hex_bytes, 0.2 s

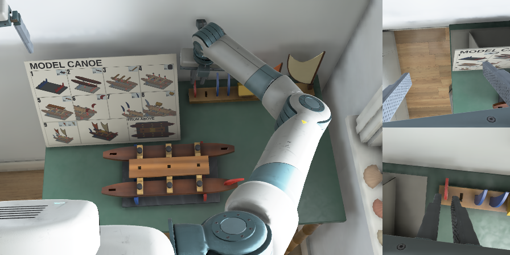R 21 1254 733, -10 99 12, 99 10 2, 18. L -480 1003 671, 0 100 0, 99 0 15, 128. Base. Camera 1362, 0 91 41, 100 0 0

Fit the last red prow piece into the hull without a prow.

8158098BA80C7F97C7DBD800800800800800800000800800800
